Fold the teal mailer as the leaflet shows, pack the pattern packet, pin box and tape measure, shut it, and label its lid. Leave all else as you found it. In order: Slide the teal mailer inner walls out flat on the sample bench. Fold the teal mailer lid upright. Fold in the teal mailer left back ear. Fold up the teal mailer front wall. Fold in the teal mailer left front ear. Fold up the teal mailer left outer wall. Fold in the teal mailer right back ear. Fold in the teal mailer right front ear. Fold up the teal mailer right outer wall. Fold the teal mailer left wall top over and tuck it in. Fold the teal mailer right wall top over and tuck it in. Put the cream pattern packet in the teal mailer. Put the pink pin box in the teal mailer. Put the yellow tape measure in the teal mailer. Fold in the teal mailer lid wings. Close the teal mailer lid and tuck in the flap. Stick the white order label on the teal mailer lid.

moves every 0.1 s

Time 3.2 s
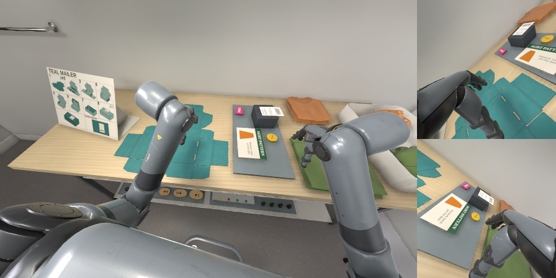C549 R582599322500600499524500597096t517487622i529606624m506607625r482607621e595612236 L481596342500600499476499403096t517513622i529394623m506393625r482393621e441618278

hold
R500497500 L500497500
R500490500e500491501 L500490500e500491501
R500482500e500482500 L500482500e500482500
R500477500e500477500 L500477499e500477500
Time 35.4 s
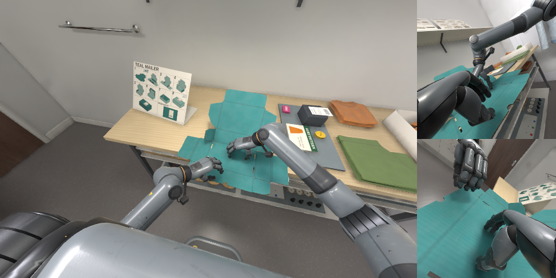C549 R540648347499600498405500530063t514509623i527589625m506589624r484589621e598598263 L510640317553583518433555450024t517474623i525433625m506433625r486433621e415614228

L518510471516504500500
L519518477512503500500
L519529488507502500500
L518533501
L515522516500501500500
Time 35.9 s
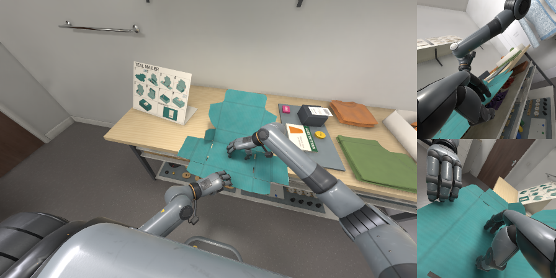C549 R540648348499600498405500530063t514509623i527589625m506589624r484589621e598598263 L520652311554579529431562462025t517474623i525433624m506433624r486433621e416614224

L512504525500501500500
L508486522501500498500
L504474514501500497500
L503468514503500496500e503503505
L505469519503500495500t497494499
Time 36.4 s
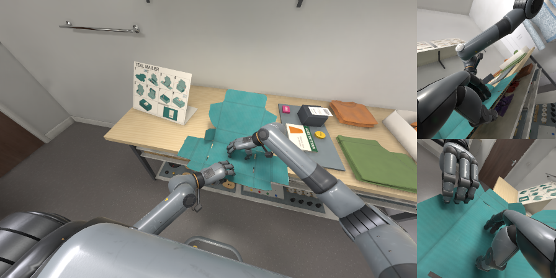C549 R540648348499600498405500530064t514509623i527589625m506589624r484589621e598598264 L523643319557576530433565464030t520479624i525433624m506433624r486433621e419617231

L507474525503500494500t496492499
L508481530504500494500t496492499
L508490534504500494500t496491499
L508498533503500494500t496492499
L501502523503500495500t496493499
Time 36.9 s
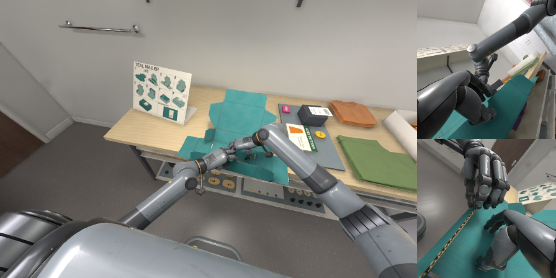C549 R540648348499600498405500530064t514509623i527589625m506589624r484589621e598598263 L526635334566567535441574468026t518475624i525433624m506433624r486433621e419619246

L490503512502500496500t496496499i500497500m500496500r500496500
L475501500500500500500t496505499i501491500m500491500r499491500e467481507
L462497493499500504500t496517500i501486500m500486500r499487500e465477492
L454496497496500508500t497520500r499489500e466476488
L453496505494501511500t498517500e471476494
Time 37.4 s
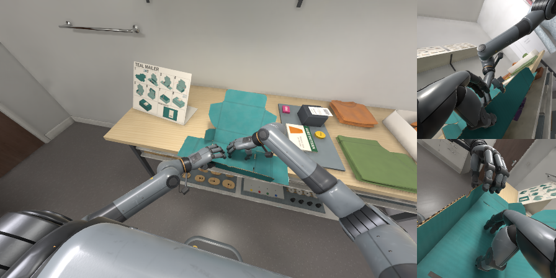C549 R540648348499600498405500530064t514509623i527589625m506589624r484589621e598598263 L508634333562571533437570466052t514487623i527419625m506419624r484419621e403609248

L466497507495501509500t500511499e480482498
L482499504497500505500e489489500
L493500502t501502500
Lt501500500
L501501502500500501500t501498500
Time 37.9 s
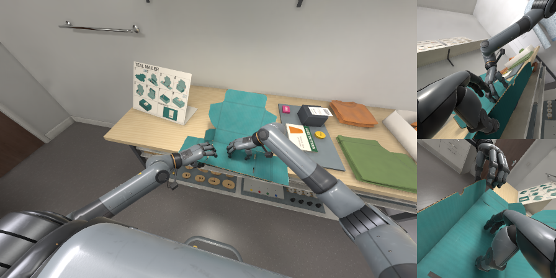C549 R540648347499600498405500530064t514508623i527588625m506589624r484589621e598598263 L501633334557576530433565464061t516495623i527418624m506418624r484418621e397604247

L501501501t501496500
Lt501495501
Lt501498501i500503500m500502500r500503500
Li499508500m500508500r501508500
Lt500498500i500505500m500505500r501506500
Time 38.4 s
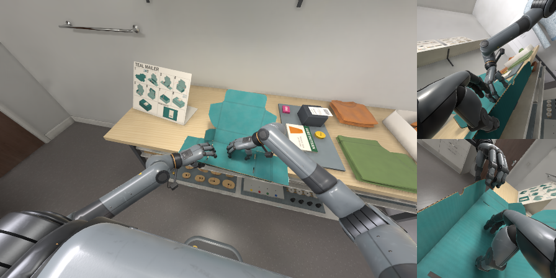C549 R540648347499600498405500530064t514508623i527588625m506589624r484589621e598598263 L500633334557577530432564464054t517493624i526423625m506423624r485423621e397604247

Lt501487500i500503500m500501500
Lt502471496i499509498m500502499
Lt503458490i499518496m500507498
Lt503463488i499518496m500508498
Lt503470487i498519494m500515497r500502500
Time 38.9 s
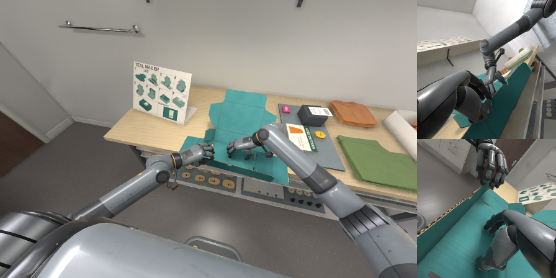C549 R540648347499600498405500530064t514508623i527588625m506589624r484589621e598598263 L501633334557577530432564464001t520454615i525442621m506430622r485424621e397604247

L501500503t501488495i499510497m500511498r501507500
L501500506499503503500t497526510i501488504m500497503r500505500
L502501509499506507500t497527509i501487504
L503500514499509511500t498523507i501489503
L503499517498511513500
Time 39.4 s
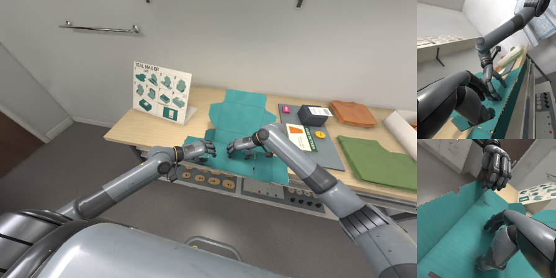C549 R540648347499600498405500530064t514508623i527588625m506589624r484589621e598598263 L501633338550583524422555470029t517475623i526430625m506430625r485429621e396602255

L502498519498512515500
L502499519498512515500
L503498519498512515500
L503498519498512515500
L502498520498512515500
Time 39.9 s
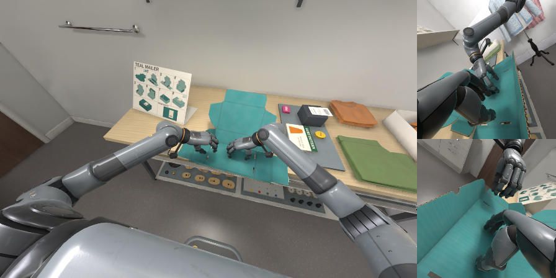C549 R540648347499600498405500530064t514508623i527588625m506589624r484589621e598598263 L501632347530595512406531489031t517477624i526430625m506430625r485429621e398595279

L503498519498512515500
L503498519498512515500
L503498519498512515500
L504499519499512515500
L504499519499512515500
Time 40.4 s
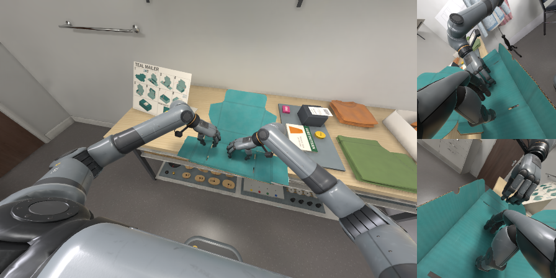C549 R540648347499600498405500530064t514508623i527588625m506589624r484589621e598598263 L502631356504600505401504511031t517477624i526430625m506430625r485429621e409588298

L503499517498512515500
L502498513498511514500
L499498497499508510500
L495498480500504505500
L493502475500502502500
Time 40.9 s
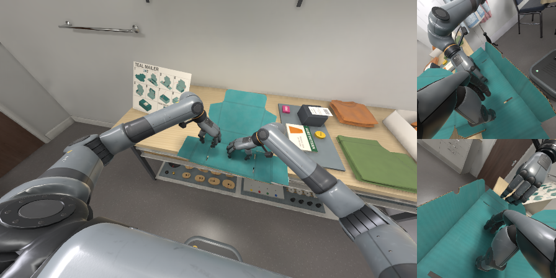C549 R539648347499600497405500530064t514509623i527589625m506589624r484589621e598598263 L500630356487599504404487525031t517477624i526430625m506430625r485429621e416583307

L494506479
L498512488
L500516495
L501518499
L500517500
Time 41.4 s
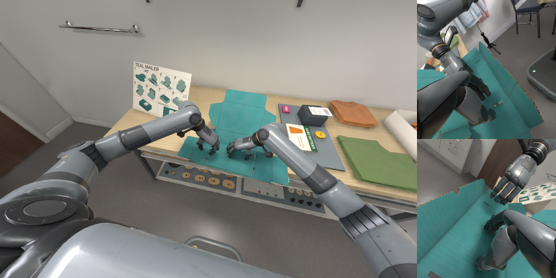C549 R540648347499600497405500530064t514508623i527588625m506589624r484589621e598598263 L499637349487599504404486526031t517477624i526430625m506430625r485429621e412586303

L500511500
hold
hold
L501501501t500495500i500503500m500503500r500503500
Lt500493500i499505500m500506500r500505500
Lt500493500i499505500r500505500
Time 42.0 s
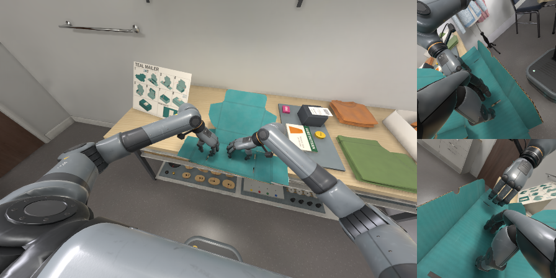C549 R540648347499600498405500530064t514508623i527588625m506589624r484589621e598598263 L498638349487599504404486526025t517473624i525432625m506433625r486432621e412587302

Lt500494500i499506500m500506500r500505500
Lt500495500i499506500m500506500r500505500
Lt500495500i499506500m500506500r500505500
Lt500495500i499506500m500506500r500505500
Lt500495500i499506500m500506500r500505500
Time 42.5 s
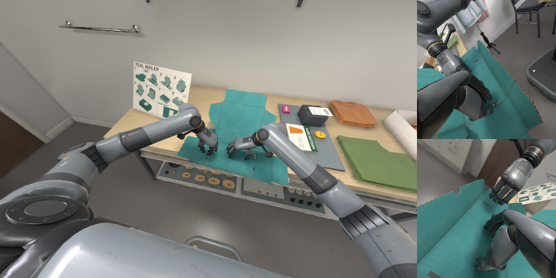C549 R540648347499600498405500530064t514508623i527588625m506589624r484589621e598598263 L498638349487599504404486526009t517466624i525440625m506441625r486439621e412587302

Lt500495500i499506500m500506500r500505500
Lt500495500i499506500m500505500r500505500
Lt500495499i500504499m500502499r501506500
Lt502482493i499512495m500506497
Lt502479492i499513494m500507497
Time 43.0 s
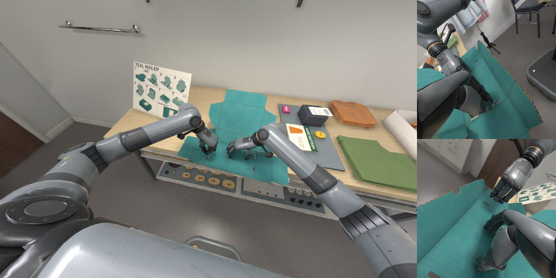C549 R540648347499600498405500530064t514508623i527588625m506589624r484589621e598598263 L498638349487599504404486526000t516459624i524450625m506449624r487448621e412587302

Lt502485494i499508496m500504498
Lt502492498i500503499m500501500
Lt501497499i500499500m500499500
Lt501499499i500498500
Lt501499499i500498500
Lt501497499i500498500
Lt501495499i500499500m500501500
hold
Lt501496499
Lt500497499i500498500
Li500498500
Li500498500
Li500498500
Li500498500
Li500498500
Li500498500
Li500498500
Li500498500
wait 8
Lt501497499i500497500
Li500497500
Li500498500
Lt500497499i500498500
